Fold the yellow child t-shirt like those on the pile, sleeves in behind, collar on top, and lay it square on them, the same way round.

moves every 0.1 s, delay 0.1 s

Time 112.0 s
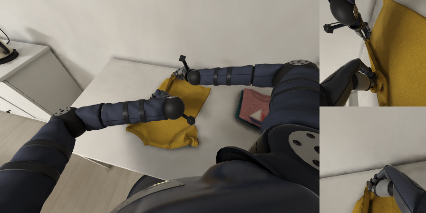C555 R522628402440569541557500582000t515541625i522554627m502548624r488547622l472549609e599564323 L493623337448584517469500405000t514458625i522448626m505447627r488453621l473452610e430583293 E478554

R501499500501500502500 L494503501501501504500
R501499500502500501500 L497506500501500505500
R502499500502500501500 L499507499502500504500
L501507498502500503500e505508498
R502499500501500501500 L503507497501500503500e507513496
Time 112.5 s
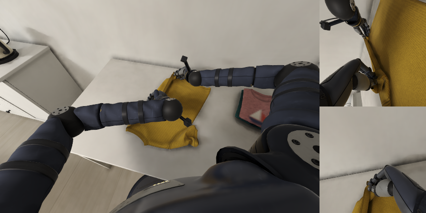C555 R523627402439566543557499582000t515541625i522554627m502548624r488547622l472549609e600565322 L489624338443580519468500405000t514458625i522448626m505447627r488453621l473452610e429583293 E478554

L504507497500500503500e508512496
R501500500501500501500 L505506497501500502500e508510497
R501500500 L505505497501500502500e507509497
R501499500500500501500 L503503498
R500499500
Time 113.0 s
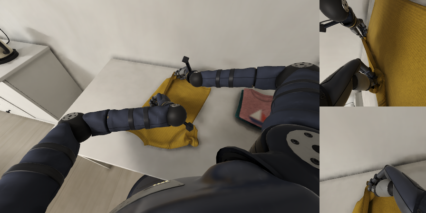C555 R523627402437565544556499583000t515541625i522554627m502548624r488547622l472549609e601565321 L492627336439577520468500405000t514458625i522448626m505447627r488453621l473452610e433589291 E478554

hold
hold
L497494501499501499500
L495488503499502497500
L493486504499502497500
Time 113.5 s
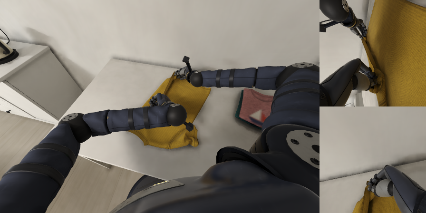C555 R523627402437564543556500583000t515541625i522554627m502548624r488547622l472549609e601565321 L491626336440577520467500405000t514458625i522448626m505447627r488453621l473452610e433589291 E478554

L493486503499502497500
L492486504499501497500
L492486505499502496500
L491487506498502496500
L490488506498502496500e484485502
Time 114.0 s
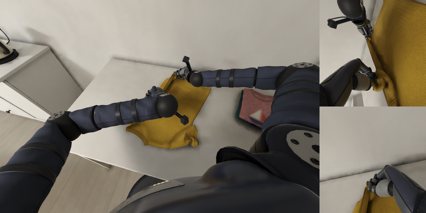C555 R523627402437564543556500583000t515541625i522554627m502548624r488547622l472549609e601565321 L487618339446582521464500407000t514458625i522448626m505447627r488453621l473452610e426586291 E478554

L488490507499503496500e481481502
L487491508499503496500e480487499
L484492510498503496500
L482492512498504496500
L481492512498505495500
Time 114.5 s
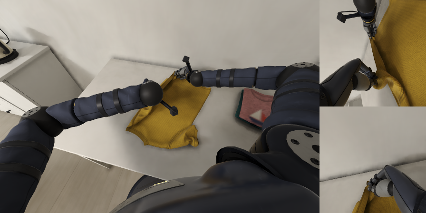C555 R523626402437564543556500583000t515541625i522554627m502548624r488547622l472549609e601565321 L480613344454586521459500409000t514458625i522448626m505447627r488453621l473452610e416579291 E478554

L482493511497505495500
L486495509497504495500
L491498506498503496500
L498501500501500501500
L506504496503497505500
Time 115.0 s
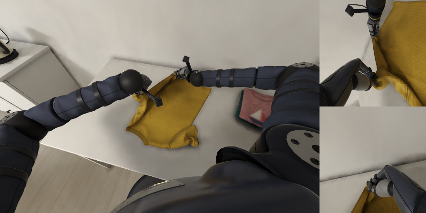C555 R523626402437564543556500583000t515541625i522554627m502548624r488547622l472549609e601565321 L473611349462590520452500412000t514458625i522448626m505447627r488453621l473452610e406578287 E478554

L513507492503496507500
L515509490503495508500
L516510489504495507500
L516511489504495507500
L514511491503496506500
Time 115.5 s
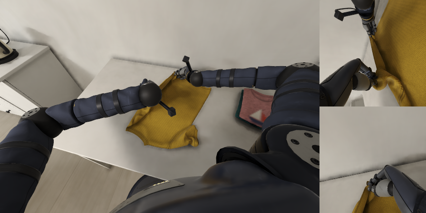C555 R523626402437564543557500582000t515541625i522554627m502548624r488547622l472549609e601565321 L479615344450584522459500409000t514458625i522448626m505447627r488453621l473452610e415580290 E478554

L512510493502497505500
L510510493501497505500
L509510493501498505500
L509510494502498504500
L508510494502498504500
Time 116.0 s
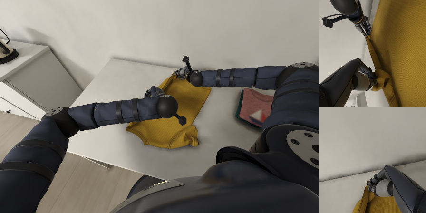C555 R523626402437564543557500583000t515541625i522554627m502548624r488547622l472549609e601565321 L486621340440577522465500406000t514458625i522448626m505447627r488453621l473452610e426582293 E478554

L508509494501499504500e514511498
L508509495501499504500e514514496
L506509496502498503500e513512496
L505508496502498503500e511510497
L503505498e506506498
